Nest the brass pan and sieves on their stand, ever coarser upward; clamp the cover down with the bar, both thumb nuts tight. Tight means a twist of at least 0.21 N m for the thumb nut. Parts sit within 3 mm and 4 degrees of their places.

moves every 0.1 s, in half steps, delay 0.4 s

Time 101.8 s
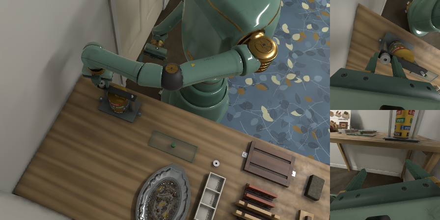C567 R497829441480512403405474517110e557780531 L449779392500600500600500497037e517714369

L504500500500390500500
L504500500500390500500
L502500500500390500500
L502500502500390500500
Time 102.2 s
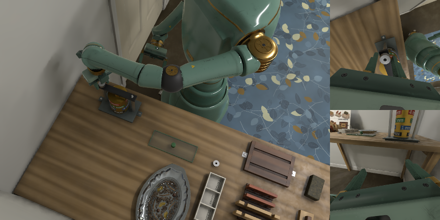C567 R497829441480512403405474517110e557780531 L449779392500600500571500570037e517715369

L504500502500390500500
L504498502500390502500
L504498500500390502500
L504500500502390500500
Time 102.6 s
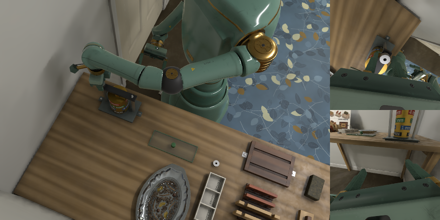C567 R497829441480512403405474517110e557780531 L449779392500600500498500600037e518718369

L504500502502390500500
L504500502500390500500e498518510
L504500500500390500500
L504500502502390500500
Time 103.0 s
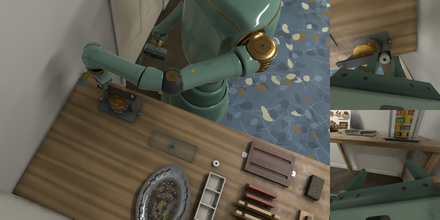C567 R497829441480512403405474517110e557780531 L449779392499600500426500567037e518720368

L502498502500390500500
L502500502500390498500
L504500500500392500500e496496508
L504500500500410500500
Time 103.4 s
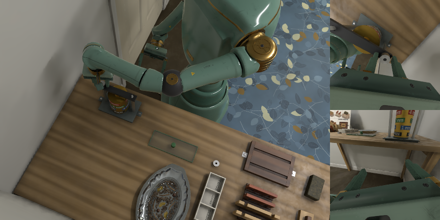C567 R497829441480512403405474517110e557780531 L449779392499600500400499492037e518723369

L504498500502436500487
L504498502502488500500
L504498500500540500500
L504498500498580500500
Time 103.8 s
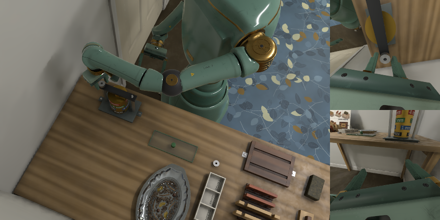C567 R497829441480512403405474517110e557780531 L449780392500600500437500423037e518724369

L504498500498602502500
L502498500500612502497
L502498500500612500500
L502498500498612500500
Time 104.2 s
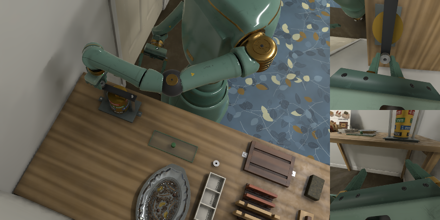C567 R497829441480512403405474517110e557780531 L449779392500600500447500415027e518724369

L502498500498614502500
L502498500498614502500
L502498500498614502500
L502500500498612502500
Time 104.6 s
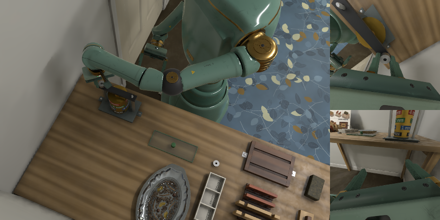C567 R497829441480512403405474517110e557780531 L449779392500600501403500477027e518721369

L502500500498612502500
L502500500500614502500
L502500500500614500500
L502500500498612500500
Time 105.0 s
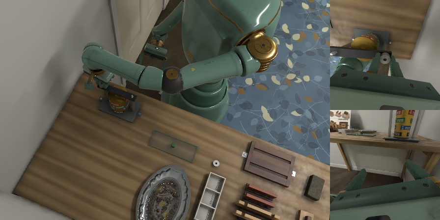C567 R497829441480512403405474517110e557780531 L449779392500600500418500557027e518718369

L502500502498612502500
L502500502500614502500
L502500502500614500500
L502500502498614500500
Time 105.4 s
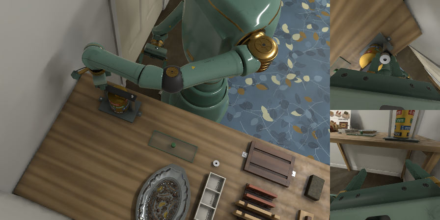C567 R497829441480512403405474517110e557780531 L449779392500600500486500599027e518716369

L502500502498614500500
L502500502500612500500e498504506
L502500502500612502500
L502500502500614502500
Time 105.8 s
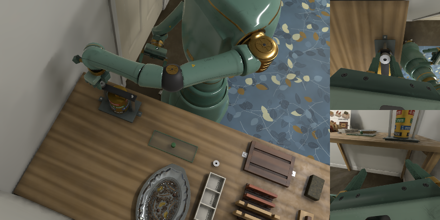C567 R497829441480512403405474517110e557780531 L449780392500600500564500577027e517714369

L502500502500614500500
L502500502498612500500
L502500502498614502500
L502500502500614500500
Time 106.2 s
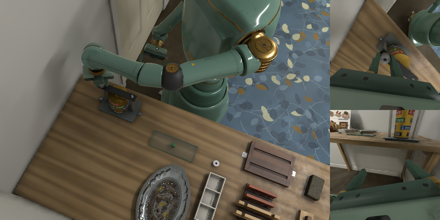C567 R497829441480512403405474517110e557781531 L449780392500600500600500505027e517713369

L502500502500606500500
L504500502500566500500
L504500502500524502500
L504498502500504500500
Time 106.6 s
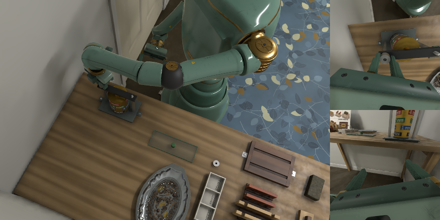C567 R497829441480512403405474516110e557780531 L449780392500600500570500429027e517711369

hold
hold
L504498502500454502510
L504498502500406500500
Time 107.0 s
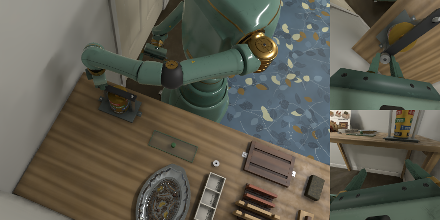C567 R497829441480512403405474517110e557780531 L449780392500600500527500404027e517711369

L502500500500388500500
L502500500500388500500
L504500500500386500500
L504498500502386500500e500516502
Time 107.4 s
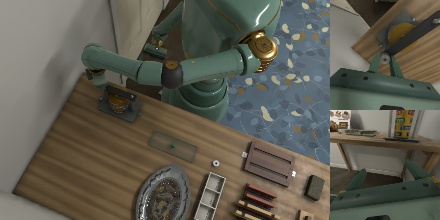C567 R497829441480512403405474517110e557780531 L449780392500600500538500408036e517711369

L504500500500388502500
L504500500500388500500
L504500502500386500500
L504498502502386500500
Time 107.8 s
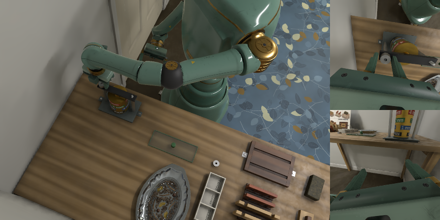C567 R497829441480512403405474517110e557780531 L449780392500600500594500466037e517711370

L504500502500388500500
L504500500500388500500
L502500502500386500500
L502498500500386502500
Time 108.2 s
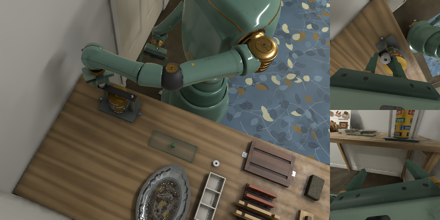C567 R497829441480512403405474517110e557780531 L449780392500600500588500547037e517714369

L504498500500388500500e502518502
L504498500500388500500
L504502502500386500500
L504500502500386500500
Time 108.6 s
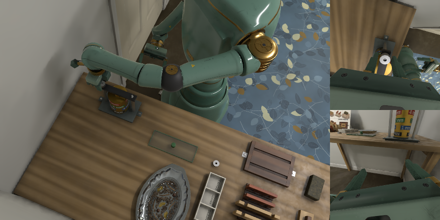C567 R497829441480512403405474517110e557780531 L449780392500600500525500597037e517715369

L504500502500386500500
L504498500500388500500
L504498500500388500500
L504498500502386500500
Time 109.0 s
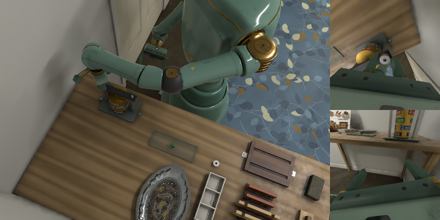C567 R497829441480512403405474517110e557780531 L449780392500600500445500584037e518717369

L504500502502386500500
L504500502500388500500
L504500502500388500500
L502500502500390500500
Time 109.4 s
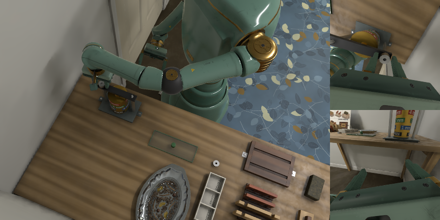C567 R497829441480512403405474517110e557780531 L449779392500600500401500516037e518719369

L504500500500408500500
L504500500500436500487
L504498500500486500500
L502498502500538500500e498504510
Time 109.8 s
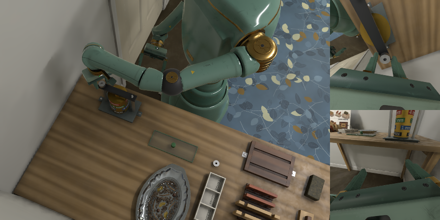C567 R497829441480512403405474517110e557780531 L449780392500600500422500438037e518721369

L502498502500580500500
L502498502500604500500
L502498500500612500500
L502498500500614502500
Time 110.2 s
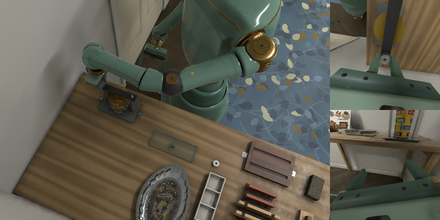C567 R497829441480512403405474517110e557780531 L449780392500600500457500410027e518723369

L502498500498614502500
L502498500498614502500
L502498500498612500500
L502498500498612500500
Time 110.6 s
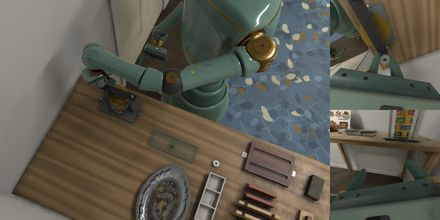C567 R497829441480512403405474516110e557780531 L449780392500600500410500457027e518721369

L502498500500614502500
L502498500500614502500
L502500500498612502500
L502500500498612502500
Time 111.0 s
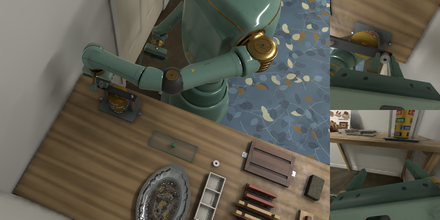C567 R497829441480512403405474517110e557780531 L449780392500600500408500538027e518719369

L502500500498614500500
L502500502498614500500
L502500502500614500500
L502500502500614500500
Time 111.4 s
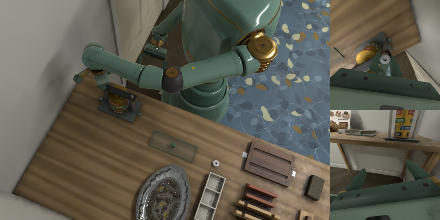C567 R497829441480512403405474517110e557780531 L449780392500600500466500594027e518716368

L502500502500612502500
L502500502500614502500
L502500502498614500500
L502500502498614500500
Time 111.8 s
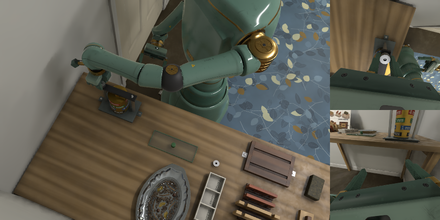C567 R497829441480512403405474517110e557780531 L449780392500600500547500588027e517714369

L502500502500612500500e500506506
L502500502500612502500
L502500502500614502500
L502500502500614500500
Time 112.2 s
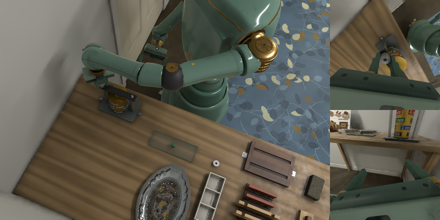C567 R497829441480512403405474517110e557780531 L449780392500600500597500524027e517713369

L502500502500614500500
L502500502498606500500
L502500502498566502500
L502498502500524502500
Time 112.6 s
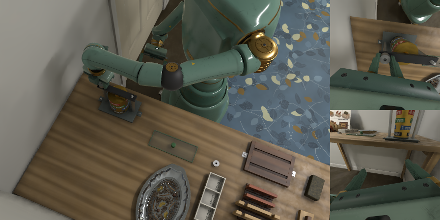C567 R497829441480512403405474517110e557780531 L449780392500600500583500445027e517712369

L502498502500504500500
hold
hold
L502498502500454500510
